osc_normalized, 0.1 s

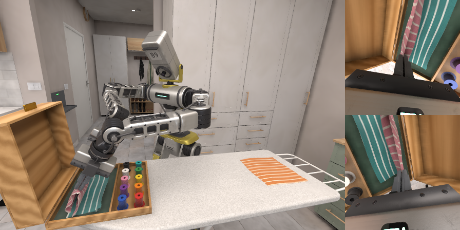R 563 58 968, 52 -17 -84, 68 -51 53, 2. L 649 171 968, 38 -38 -84, -68 51 -53, 2. Base. Camera 784 649 1310, -74 -62 -26, -65 76 2

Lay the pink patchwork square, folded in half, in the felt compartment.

[-0.011, 0.012, -0.014, 0.000, 0.000, 0.000, 1.00, -0.016, 0.010, -0.017, 0.007, 0.002, -0.009, 1.00, 0.000, 0.000, 0.000]
